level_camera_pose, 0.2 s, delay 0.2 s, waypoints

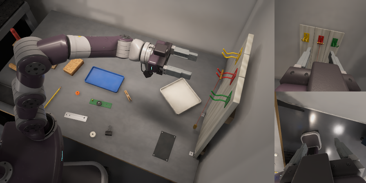R -71 860 -99, 0 100 0, 2 0 -100, 94. L 141 580 414, 93 0 -37, -37 0 -93, 62. Base. Camera 1081, -3 87 49, 100 4 0
R482715225500600500502500400094 L535645354593500463463500407062 B500500500

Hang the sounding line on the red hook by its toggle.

done
